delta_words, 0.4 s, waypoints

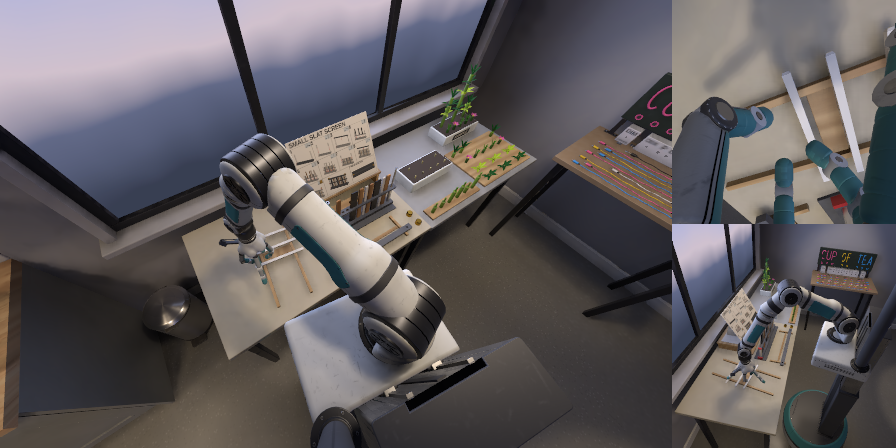R -302 896 439, 0 100 -1, 77 0 63, 42, tips 0 -29 147, 112 -36 130, 17 24 147, -17 24 147, -112 -36 130. Base. Camera 1015, 0 83 55, 100 0 0

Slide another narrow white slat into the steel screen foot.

R left 54 down 58 near 8 tipaway 1 cw 13 open 1t500500500i502499499m500500500r500500500l499500499 B500500500
